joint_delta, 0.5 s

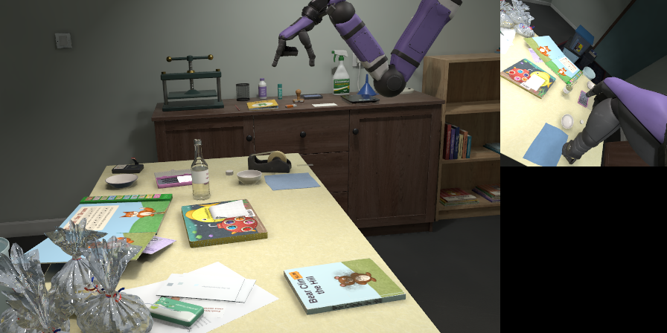R joints 4 24 128 6 -115 -9, 486 -22 398, 0 0 -100, 100 0 0, 65, tips 15 -10 122, 16 103 119, 6 38 89, -9 33 84, -20 34 78. Torso joints 441. Base. Camera 778 1517 541, -9 -95 -28, -99 11 -4

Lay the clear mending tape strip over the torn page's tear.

R500500500500500500499t500500500i500500500m501498497r500499494l502498493 B476500500
